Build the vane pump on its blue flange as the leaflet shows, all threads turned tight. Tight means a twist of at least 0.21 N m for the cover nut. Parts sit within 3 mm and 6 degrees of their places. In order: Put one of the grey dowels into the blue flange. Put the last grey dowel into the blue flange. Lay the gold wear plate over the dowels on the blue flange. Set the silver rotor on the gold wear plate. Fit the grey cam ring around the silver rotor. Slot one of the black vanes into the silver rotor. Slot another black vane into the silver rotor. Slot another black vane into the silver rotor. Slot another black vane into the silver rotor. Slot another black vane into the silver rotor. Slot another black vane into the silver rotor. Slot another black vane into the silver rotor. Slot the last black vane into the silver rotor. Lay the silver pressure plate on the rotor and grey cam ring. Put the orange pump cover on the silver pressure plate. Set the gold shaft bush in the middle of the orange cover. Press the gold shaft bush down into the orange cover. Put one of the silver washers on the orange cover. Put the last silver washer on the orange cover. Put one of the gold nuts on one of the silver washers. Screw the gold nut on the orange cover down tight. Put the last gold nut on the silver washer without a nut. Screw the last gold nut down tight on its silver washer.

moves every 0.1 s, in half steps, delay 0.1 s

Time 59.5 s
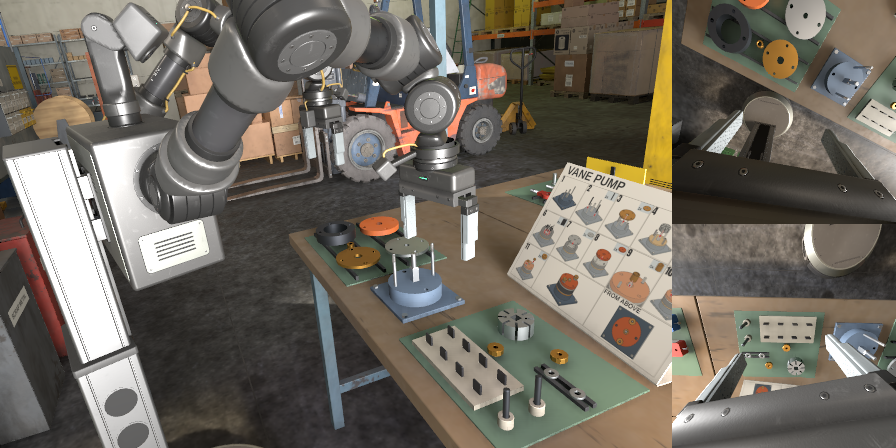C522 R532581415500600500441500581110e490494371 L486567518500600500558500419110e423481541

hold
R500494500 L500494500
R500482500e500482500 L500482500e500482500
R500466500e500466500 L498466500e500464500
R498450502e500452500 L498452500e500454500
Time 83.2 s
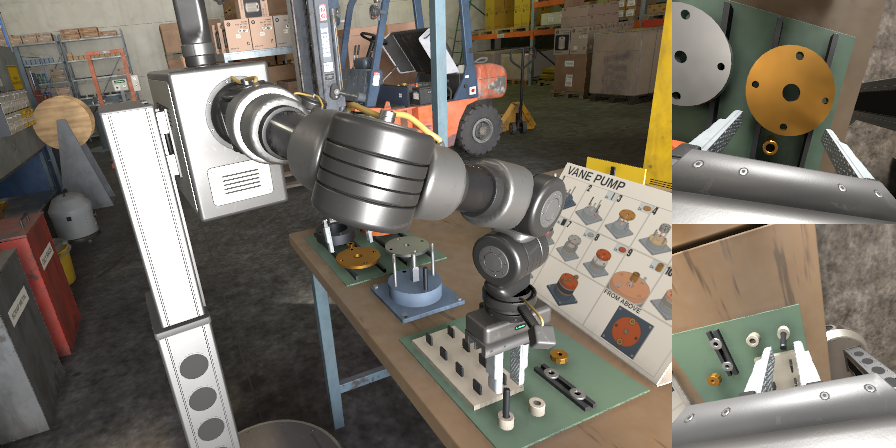C522 R551627387500600500407500463028e507531356 L495639549509597477407500464110e470550620

R502530500
R502540498
R502536500
R500522500
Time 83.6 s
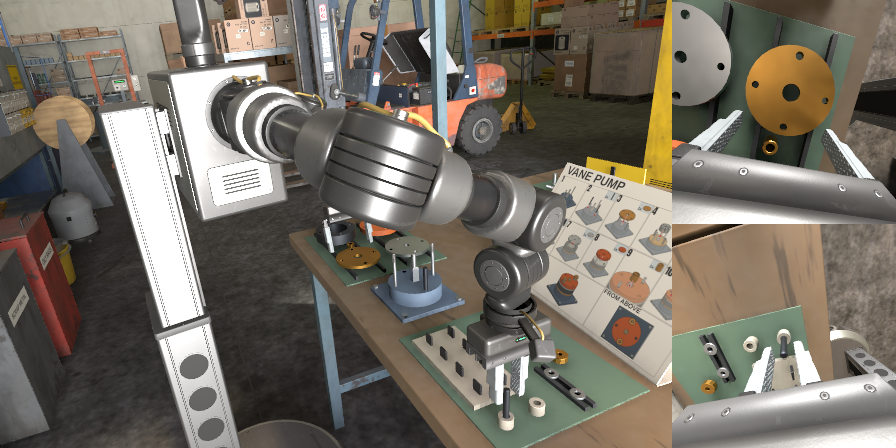C522 R552633387500600500407500463028e509531357 L495639549509597477407500464110e470550620

R498508500
hold
R498498500500500500472
hold
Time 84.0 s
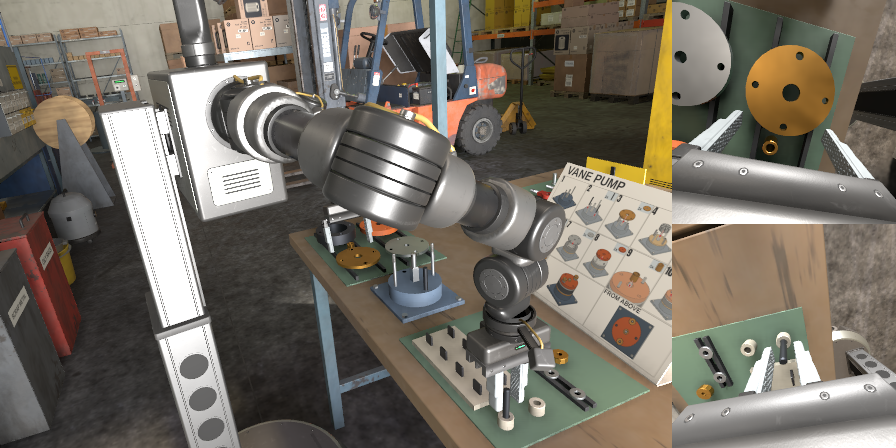C522 R551635387500600500407500463028e510532358 L495639549509597477407500464110e470550620

hold
hold
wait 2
R500486500
R500470504
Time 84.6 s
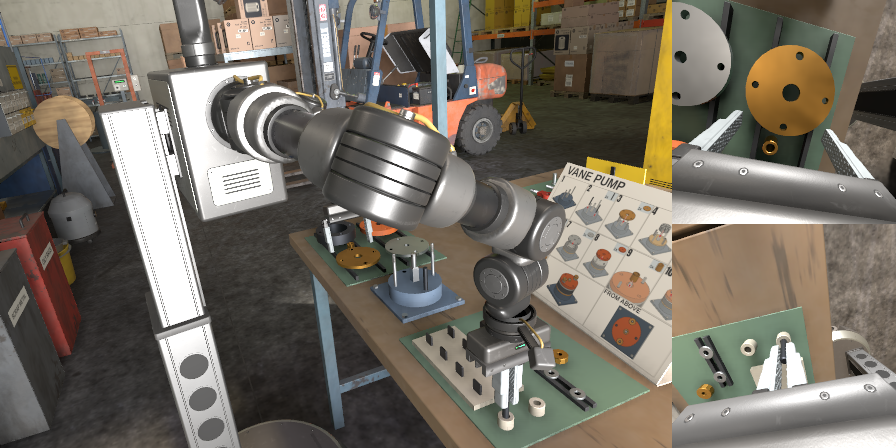C522 R552635387500600500407500463008e510531358 L495639549509597477407500464110e470550620

R497460516
R493458532
R486456561
R481454585
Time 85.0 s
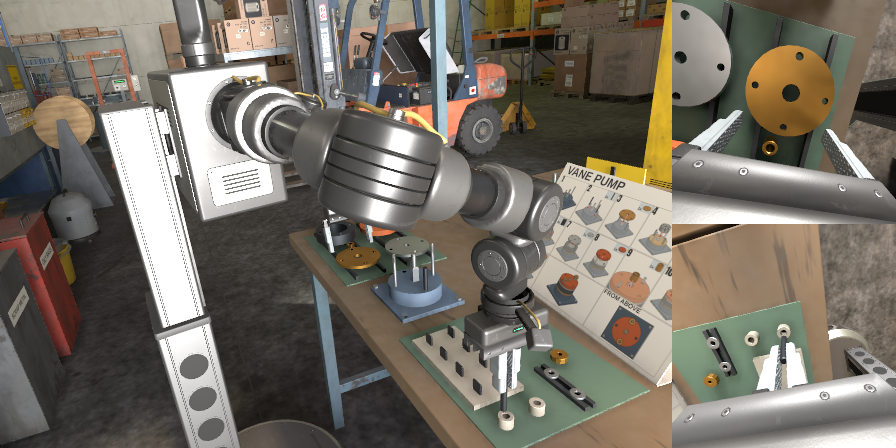C522 R551628390501600500407500463008e509531357 L495639549509597477407500464110e470550620

R478454599
R478456603
R478458605
R478460607
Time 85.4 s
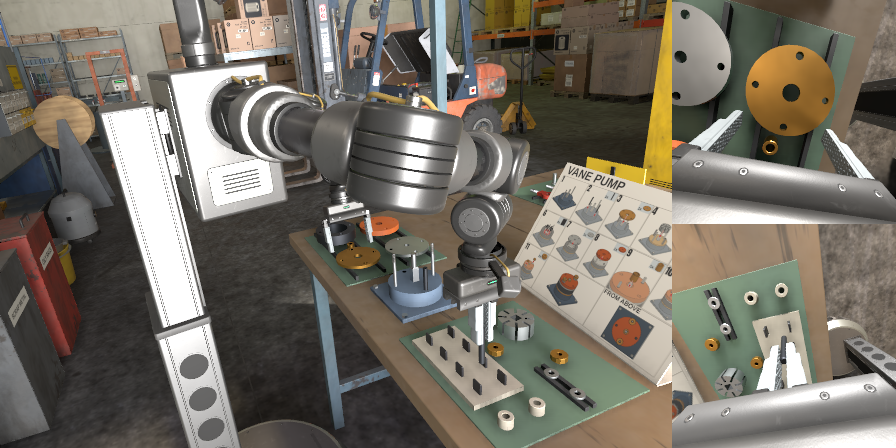C522 R547619409501600499407501463008e516529361 L495639549509597477407500464110e470550620

R476462609e579474565
R476464609e585462579
R476466607e584452593
R476468607e582442607
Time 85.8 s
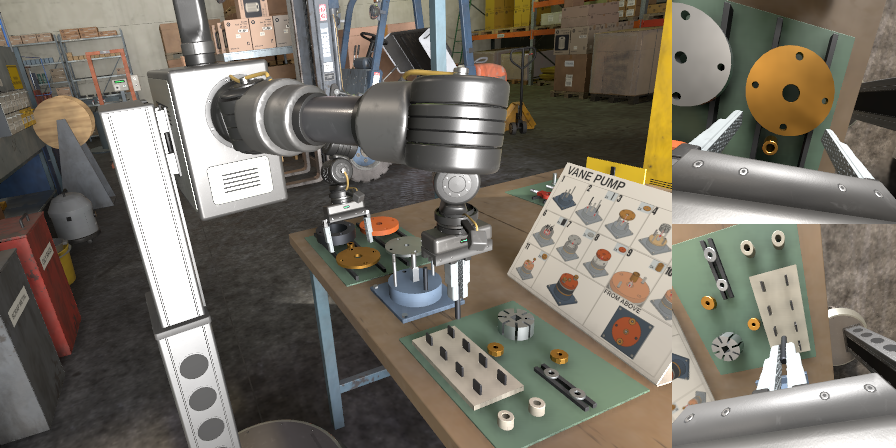C522 R542611430501600500407501463008e532524374 L495639549509597477407500464110e470550620

R476470607e574446611
R476470611e567454623
R474476611e559464626
R476478611e549468632
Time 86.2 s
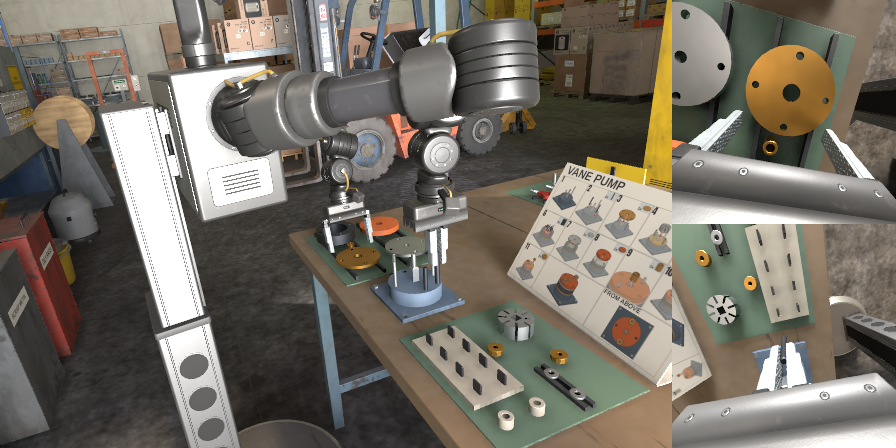C522 R537605452501600499407500463008e548514398 L495639549509597477407500464110e470550620

R473484613e539474636
R476490611e527482631
R476500611e519490629
R476510609e511502629
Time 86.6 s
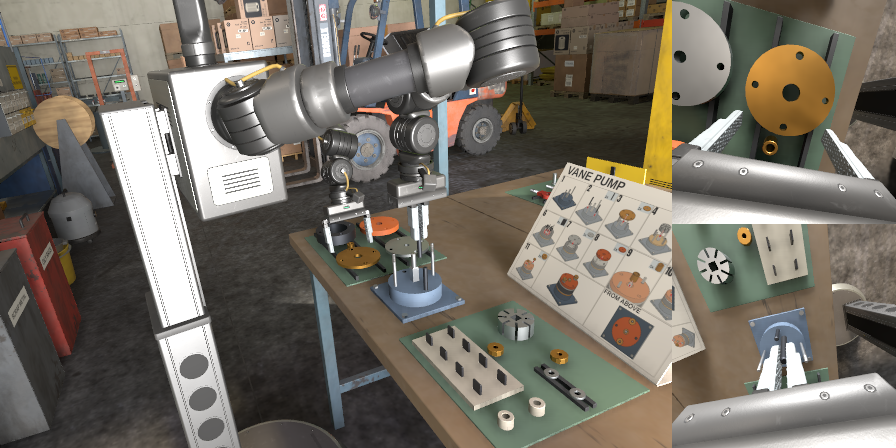C522 R532602475501600499407500463008e556508425 L495639549509597477407500464110e470550620

R478530603e505520622
R480550591
R485576563
R493588532
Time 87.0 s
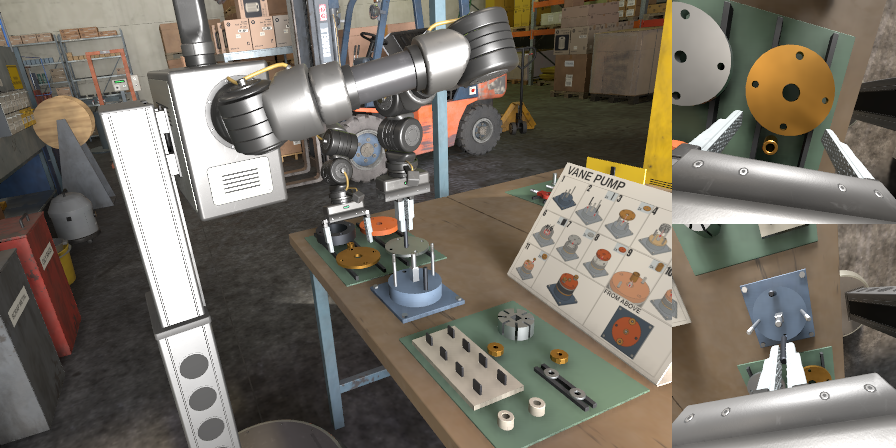C522 R528607496500600499407500463008e558512451 L495639549509597477407500464110e470550620

R500576508
R500552498
R500524498
hold
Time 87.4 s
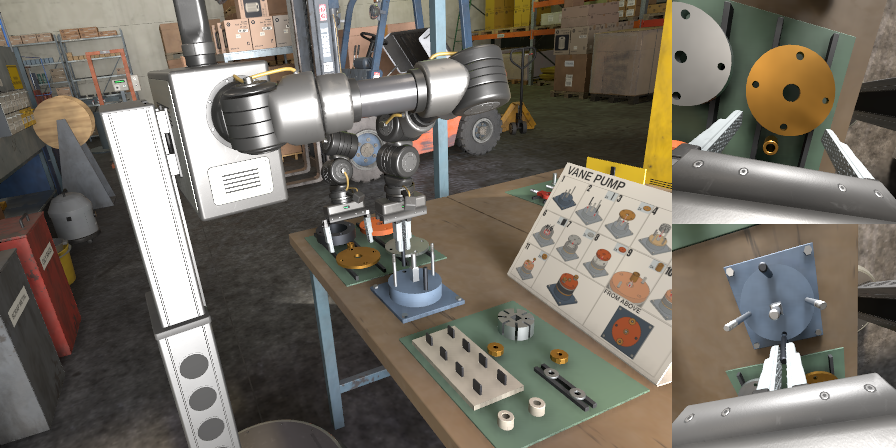C522 R527623500500600500407500463008e558526457 L495639549509597477407500464110e470550620

R500500500
hold
hold
hold
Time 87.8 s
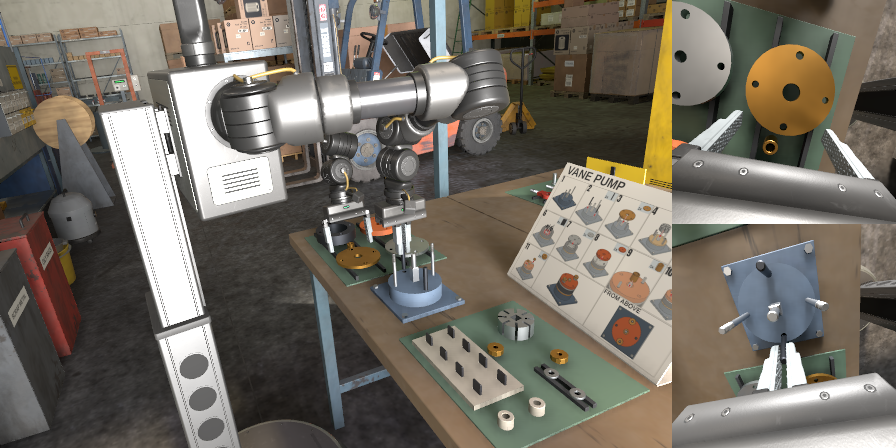C522 R527623500500600500407500463008e558526457 L495639549509597476407500464110e470550620

R500504498
R500510498
R500516498
R500520500
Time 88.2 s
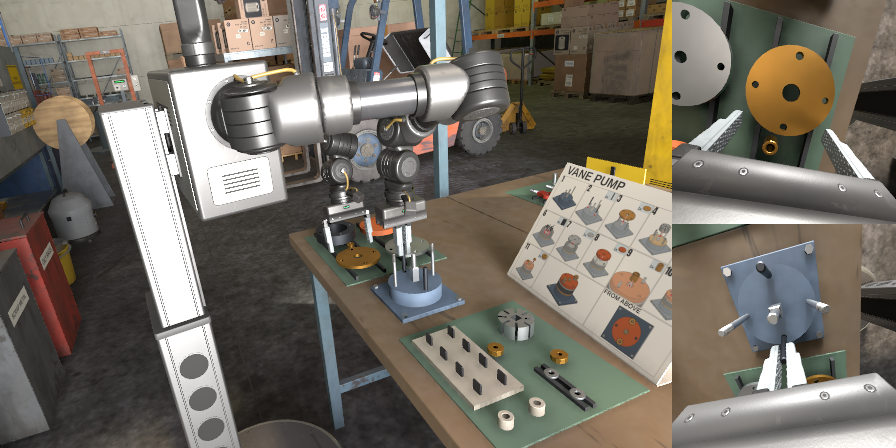C522 R527624500500600500407500463008e558527457 L495639549509597477407500464110e470550620

R500520500
R500524500e500514504
R500530498e500518502
R502528498
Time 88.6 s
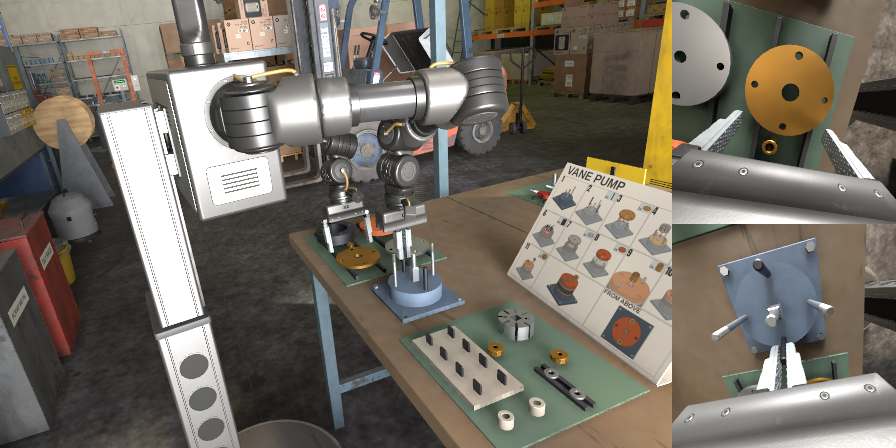C522 R527627500501600500407501463008e558529457 L494639549509597477407500464110e470550620

R502526498
hold
R500520498
hold
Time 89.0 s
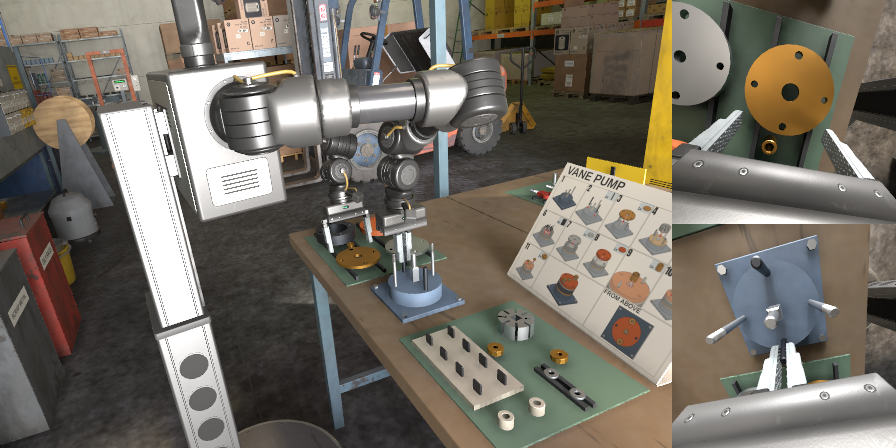C522 R527628500501600500407501463008e558530457 L494639549509597477407500464110e470550620

hold
R500512498
R500508498
R500502498
R500498498
R500496498
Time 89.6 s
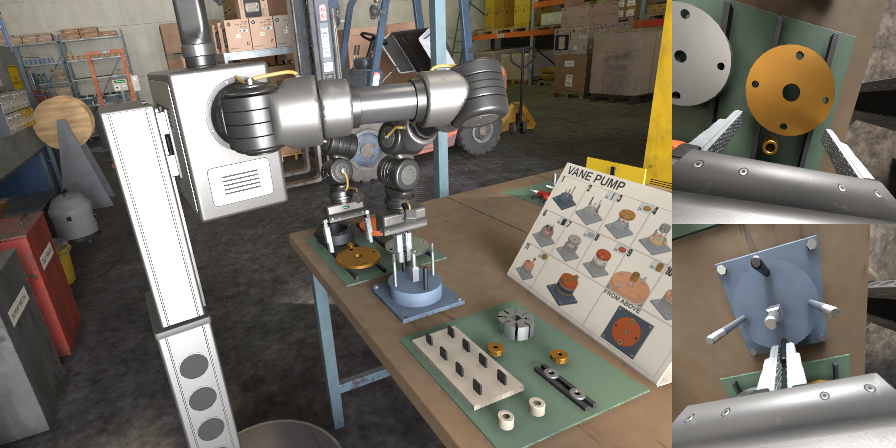C522 R527628500500600500407500463008e558530457 L495639549509597477407500464110e470550620

hold
hold
R500496498500500500516
hold
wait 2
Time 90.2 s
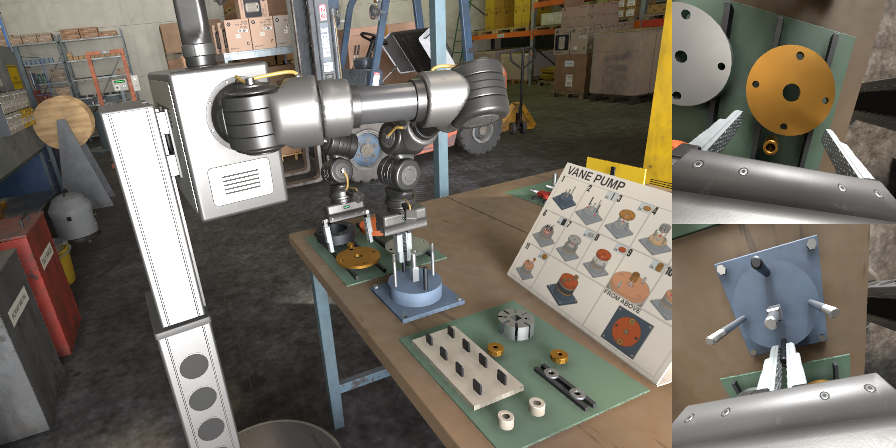C522 R527628500500600500407500463009e558530457 L495639549509597477407500464110e470550620

hold
hold
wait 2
R500486500
R500470500
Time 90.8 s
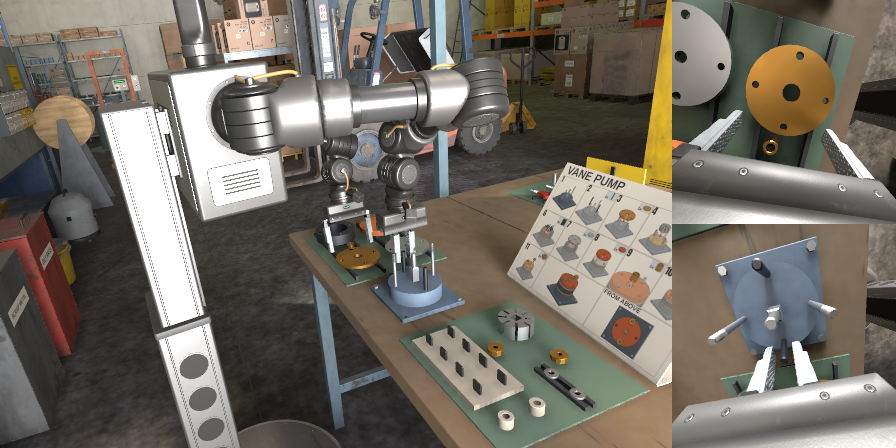C522 R527628500500600500407500463024e558529457 L495639549509597477407500464110e470550620

R500456502
R494454506502500502540
R479470523508500504540
R462492545512500504540
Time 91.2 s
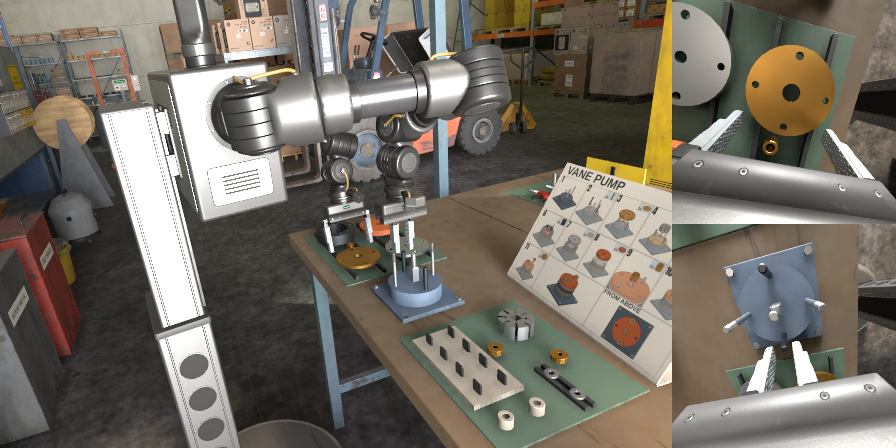C522 R527620500500600501407500463024e558523456 L495639549509597477407500464110e470550620

R445514566514500507540e492524548
R435528577516500507540e488536562
R431540581516500507540e483554563
R433550577516500507530e480564559
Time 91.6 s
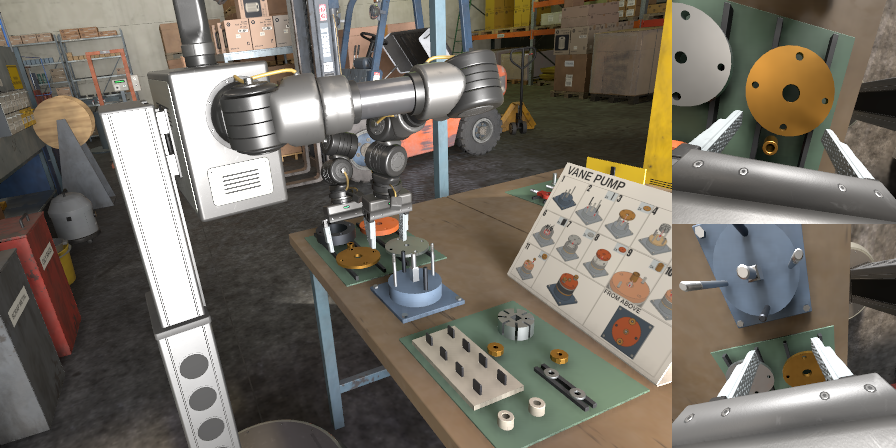C522 R515622514495599511407500463087e556530467 L495639549509597477407500464110e470550620

R443560566516500507500
R456568552516500505500
R473560531512500502500
R490544512
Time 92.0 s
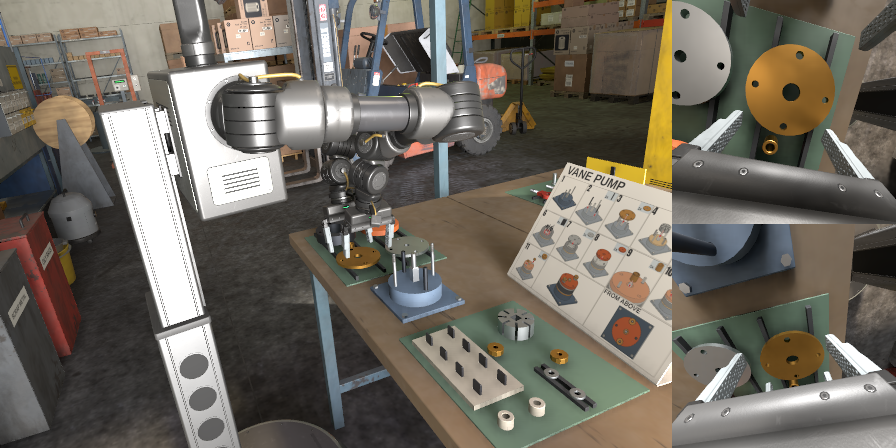C522 R505633526492598520407500463110e552541474 L495639549509597477407500464110e470550620

R498522502
hold
hold
R498508502 L500508498
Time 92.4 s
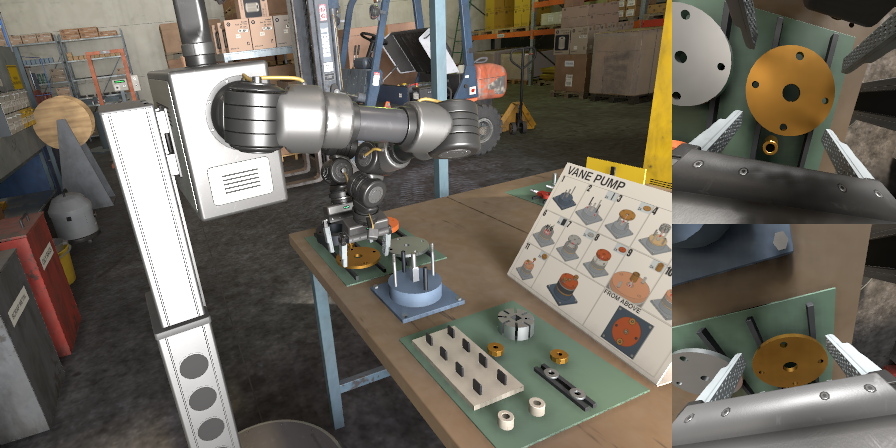C522 R504639527491597523407500463110e551547473 L495639549509597477407500464110e470550620

R498518506 L500516496
R498524504500500502500 L498522496
R500522504 L500522498502498500500
R498514506 L502514494
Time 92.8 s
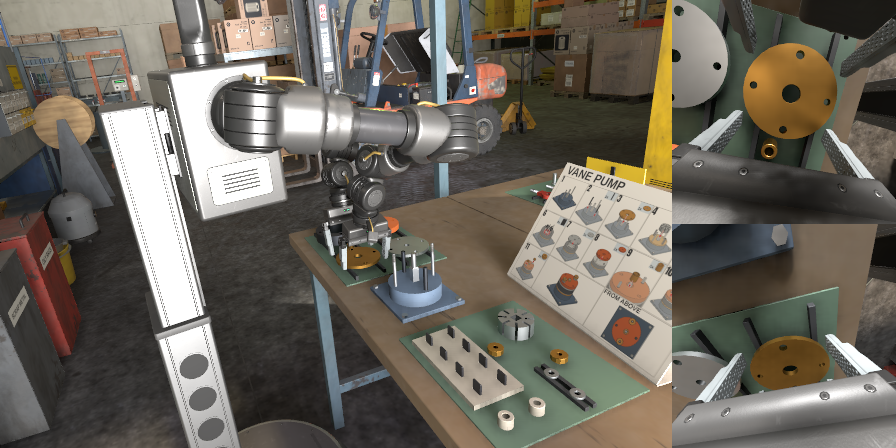C522 R503642528491597522407500463110e551550474 L495641548509597477407500464110e470552619

R496504512 L504504488
R493500516 L507500484
R491498518 L507500482
R491500522 L507500478
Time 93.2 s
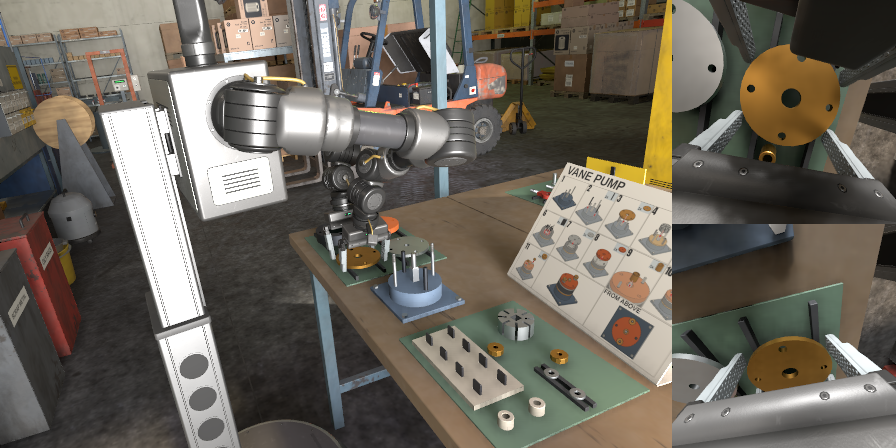C522 R503644530491597522407500463110e549551476 L495643547509597478407500463110e472553616

R489500528e493498520 L509500472
L509500472494502498500
hold
hold
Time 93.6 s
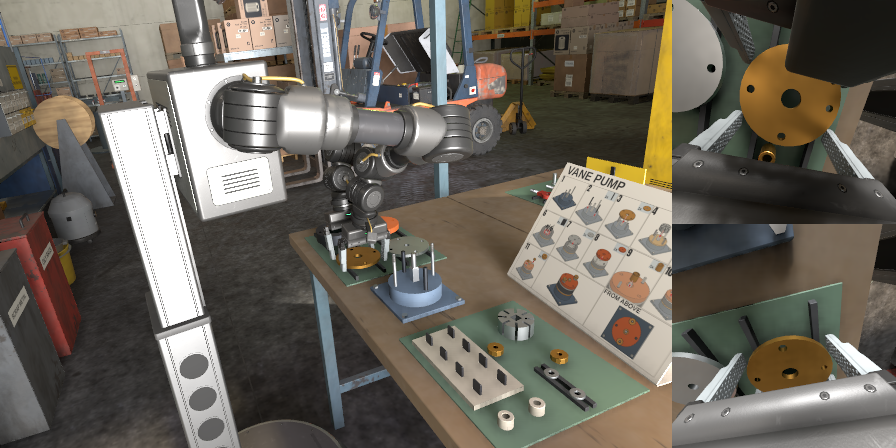C522 R503644530492598519407499463110e549550478 L495643547508598481407500462110e473553615

R489494528510502502500 L509494472
R489486528 L511486472e506492496
R491470526 L511472470
R491452522 L511454468
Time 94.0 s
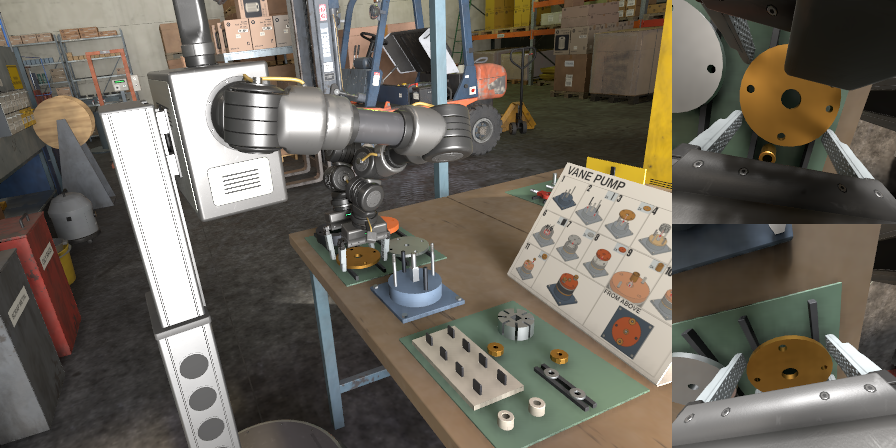C522 R503643530492598519407499463110e549550478 L495643547508598481407500463110e474552615

R495438514 L516440459
R500430504 L520430449
R510428492 L531428437
R519430483 L539430427
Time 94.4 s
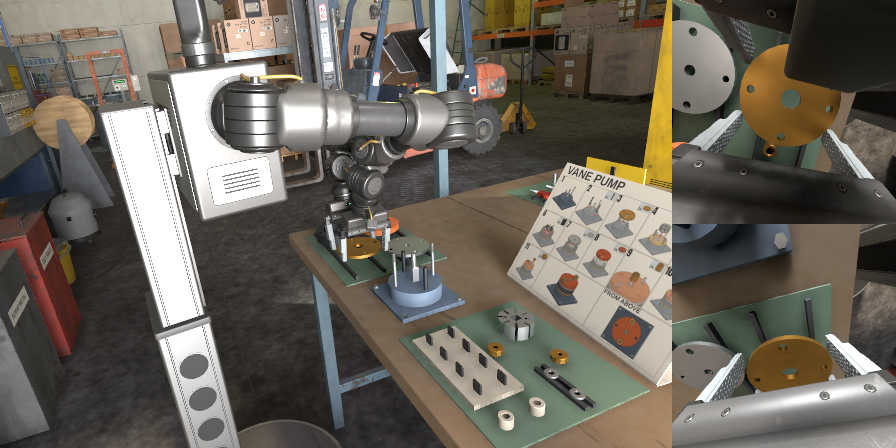C522 R504634528492598518407500463110e551542477 L497633545508598482407501463110e477545613

R525436473e527452435 L543438418
R527442467e525452427 L546444412
R527450463 L548450408488500496500
R530456461 L550456406
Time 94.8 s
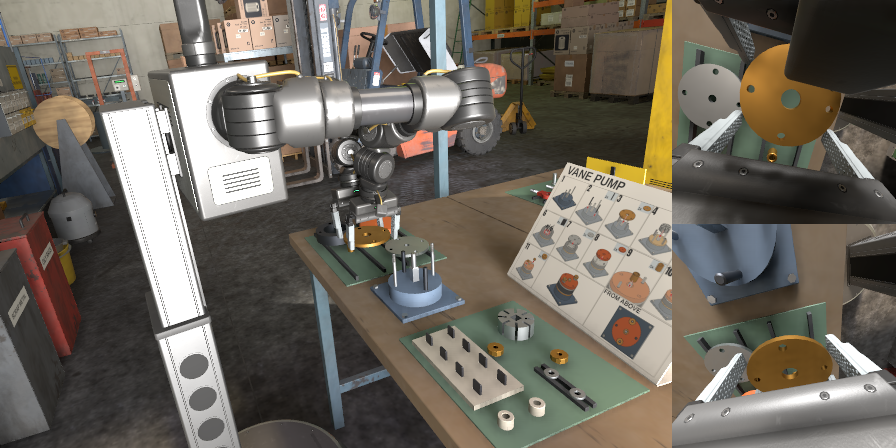C522 R511622518492598518407500463110e556531465 L504622535508598482407500463110e485536604

R532462459 L552460404e533476437
R534466457 L552464402
R534470457510498504500 L554468402
R532474457 L552472402488498496500
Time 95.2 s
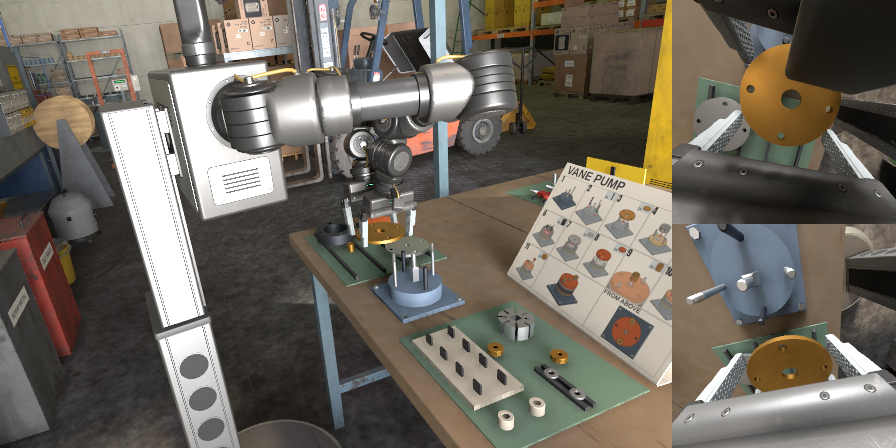C522 R519616505492598518407500463110e559525447 L512616522507598482407500463110e492531591

R532478455 L552474402
R532480455 L552478402
R532486459e486494403 L552482406
R527490467 L548488412
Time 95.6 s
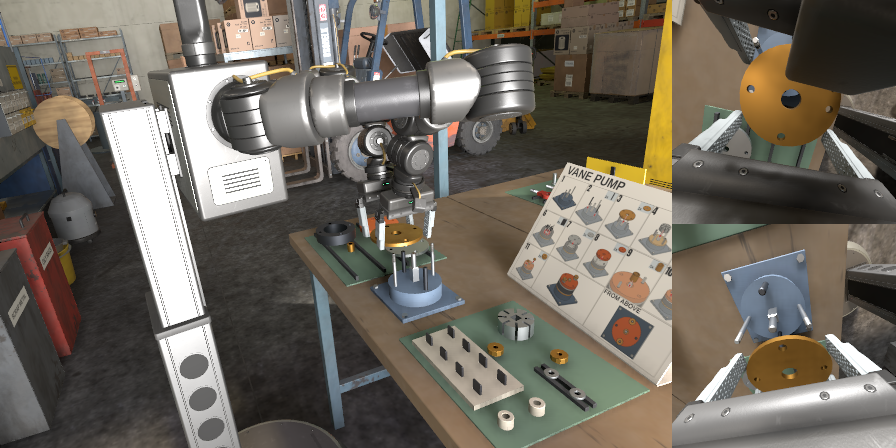C522 R529612489492598518407499463110e558522422 L522612506507598482407500463110e497528572

R519496479 L539494425
R508502492 L528500439
R500504508 L520502453
R493504518 L513502465
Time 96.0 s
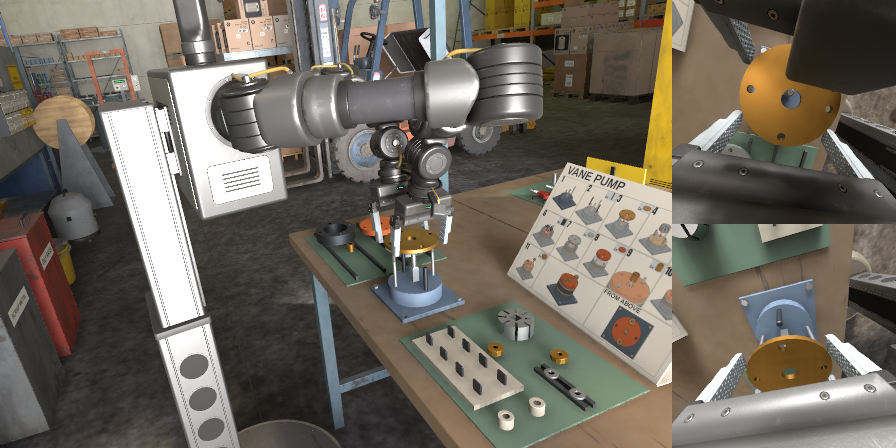C522 R535613481492598518407499463110e555523414 L527612498507598482407500463110e498529565

R489502524 L509498470
hold
hold
L507492470
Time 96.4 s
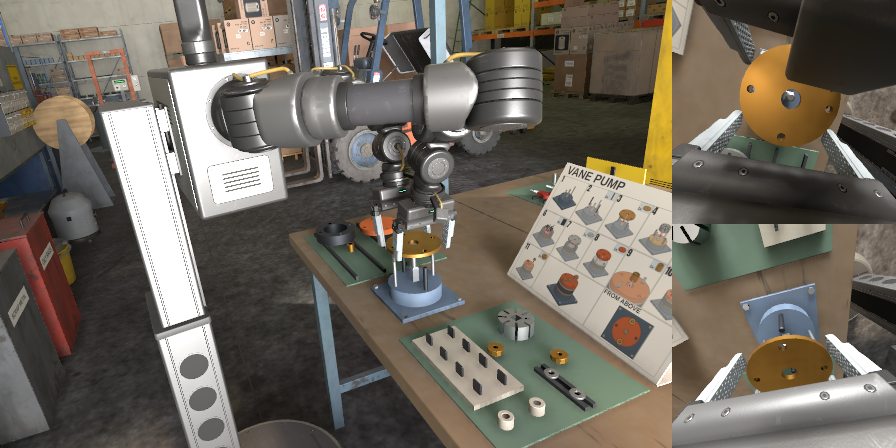C522 R535614480492598518407499463110e555524413 L528614497507598482407500463110e498530563

hold
R487494526510498502500 L507494470488498494500
R487496524508496500500 L505498468486496493500
R487500524508494502500 L505502468484494493500
R487504524508496502500 L505506470
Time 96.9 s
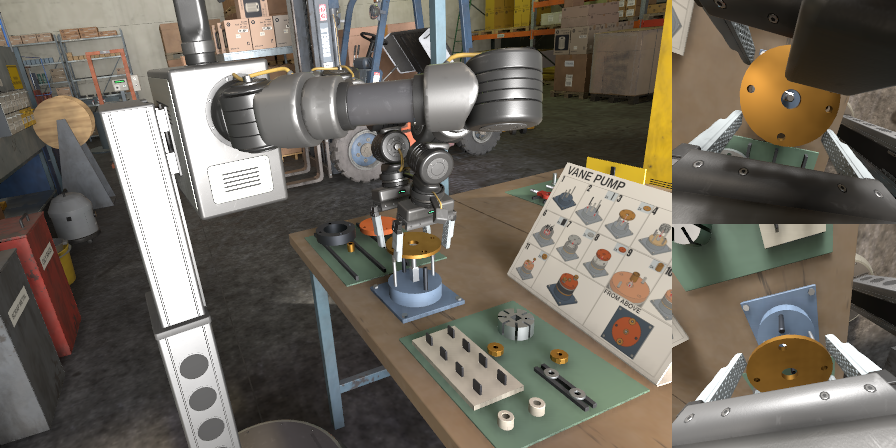C522 R535615480493598517407500462110e555524413 L528614497508598482407500462110e498530564

R487508526 L507510470
R487514526 L507514470
R487520526 L507520470
R487528526 L507526470
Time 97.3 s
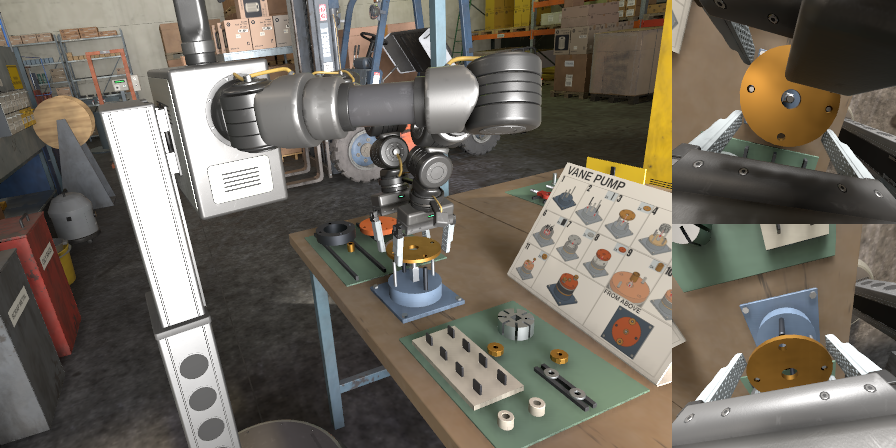C522 R535618480493598516408500461110e556526415 L528617497509598480408500461110e498533564

R487532526 L507532472
R487532526 L507532472
R487532526 L507532472
R487532526 L507532472
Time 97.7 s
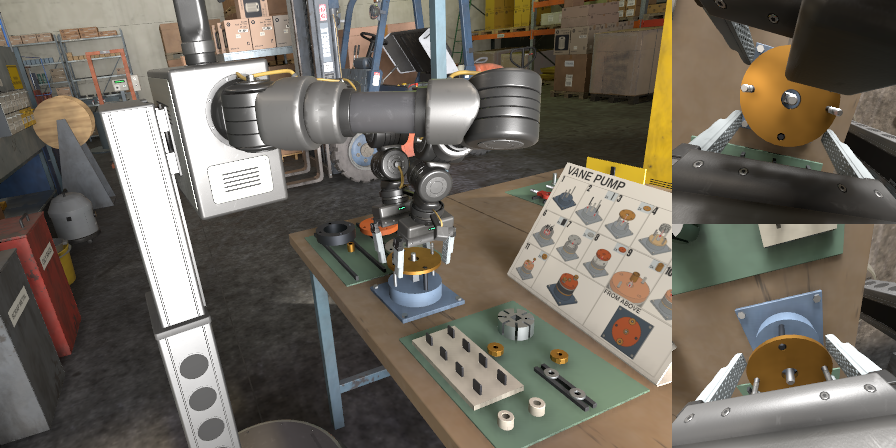C522 R535625480493598516408500461110e556531415 L528625497509598480408500461110e498538564

R487532524 L507532474
R489530520e498524496 L505530476e496524500
R491528518 L505528480
R491522514 L503522484
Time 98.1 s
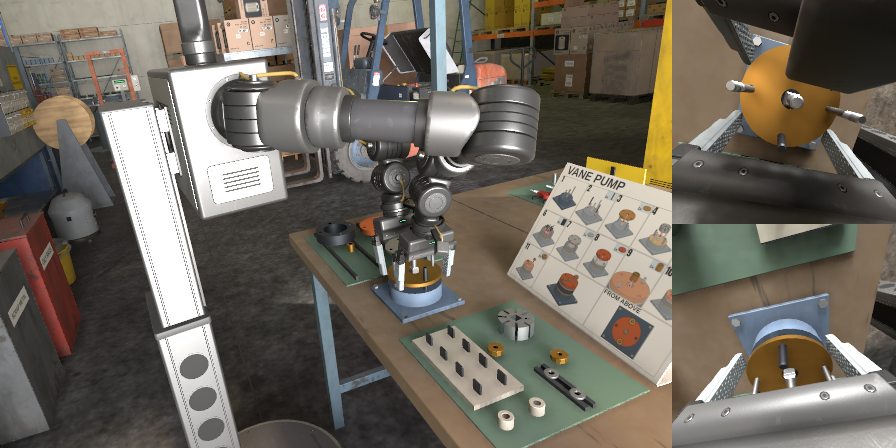C522 R535633479493598517408500461110e556537416 L528633497509597479408500461110e497543563

R494512512 L503512484
hold
hold
R500500498 L496498500
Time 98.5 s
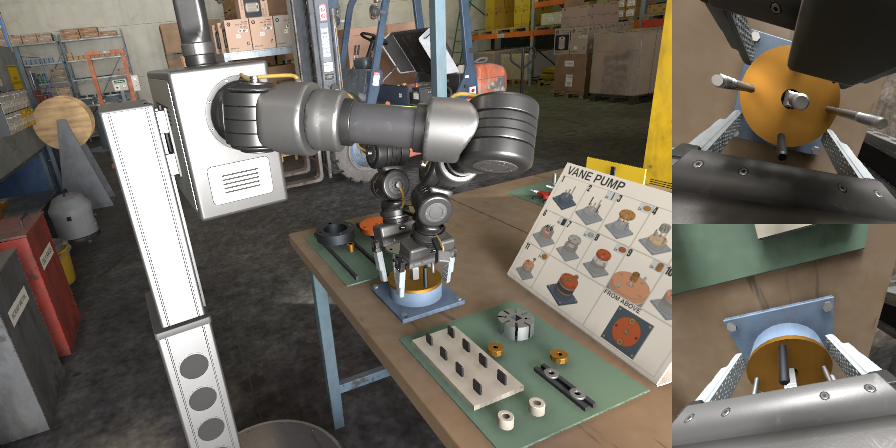C522 R535636480492598518408500461110e555539415 L528636497510597478408500461110e496546563

R505500486 L492498512
R505500484 L489498514
R502498492
hold
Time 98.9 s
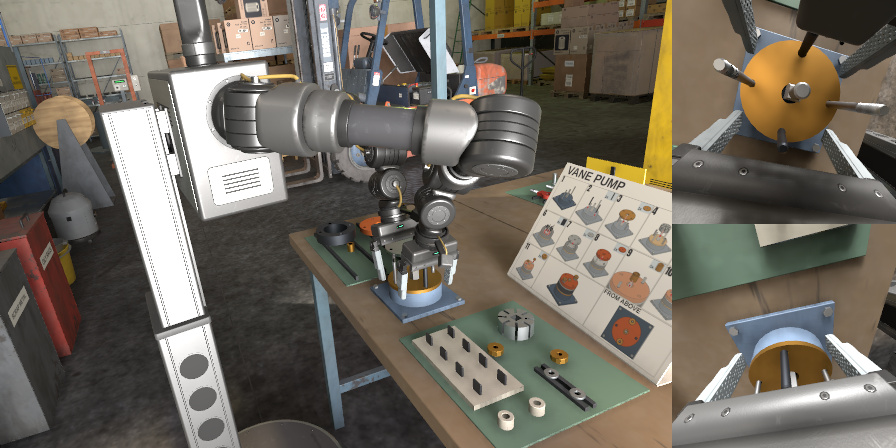C522 R536636477492598520408500461110e554539411 L526636498511596476408500460110e496546567

hold
R500500500
R500492500 L500492500
R498478500 L500478500
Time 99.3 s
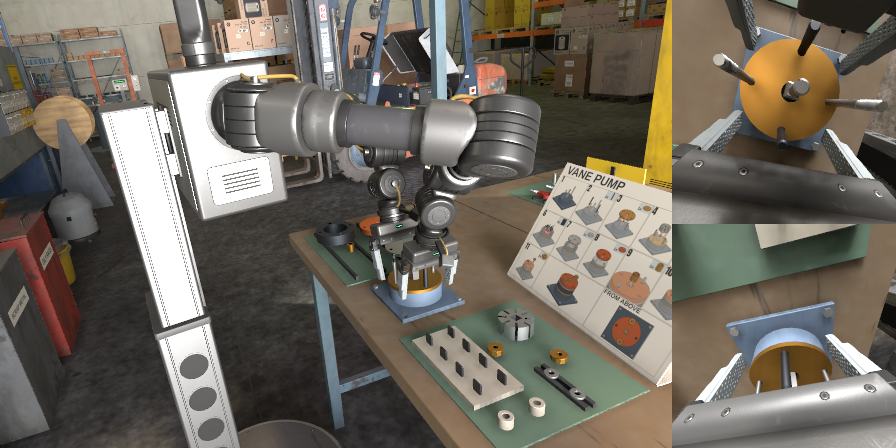C522 R536636477491597521408500461110e554539410 L526636498511596475408500460110e496546568

R502472498498504500500 L494470512
R508476492496510500500 L483472531
R527482481494520498474 L470478559500502500500
R547486464492528498500 L459484584e482482589
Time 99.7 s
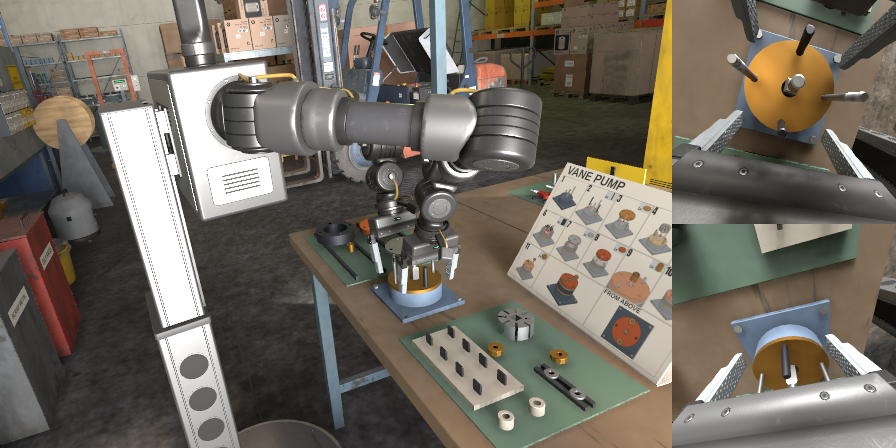C522 R537632477492598520407500464110e554536410 L525631501511596476408500460110e496544572

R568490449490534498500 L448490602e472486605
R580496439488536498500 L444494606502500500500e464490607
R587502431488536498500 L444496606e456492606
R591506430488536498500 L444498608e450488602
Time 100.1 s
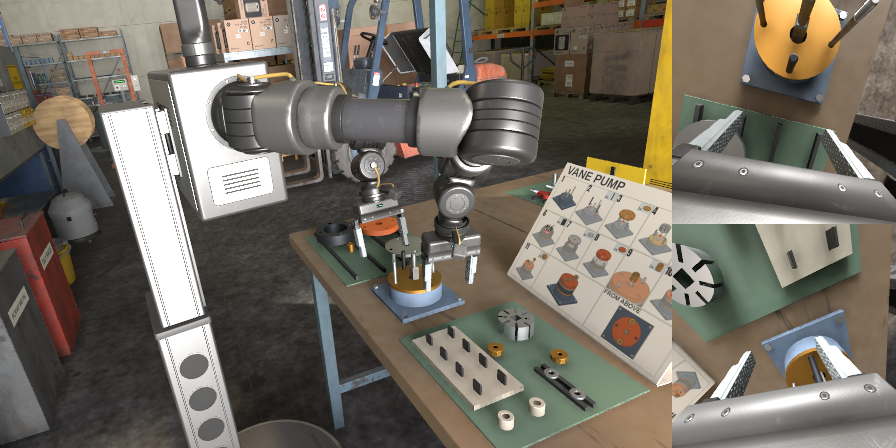C522 R549630467498599515401500485084e551533403 L515629520511596476408501461110e491541592

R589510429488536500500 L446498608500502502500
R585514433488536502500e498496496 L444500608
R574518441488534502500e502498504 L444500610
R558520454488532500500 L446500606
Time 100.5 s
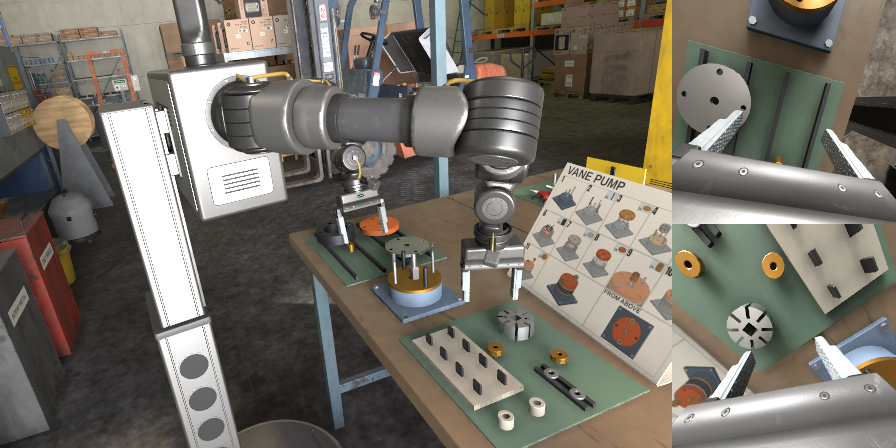C522 R567632453500600507401499510084e550532399 L504628541511597476408501462110e479539613

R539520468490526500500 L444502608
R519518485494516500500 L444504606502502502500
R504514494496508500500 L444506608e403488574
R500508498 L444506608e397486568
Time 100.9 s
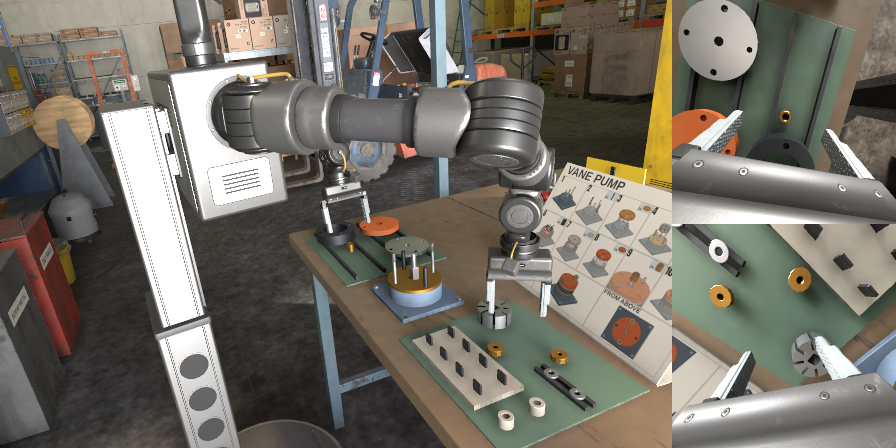C522 R576636446500600500404500529084e551533402 L492629566510597476407500462110e456537634

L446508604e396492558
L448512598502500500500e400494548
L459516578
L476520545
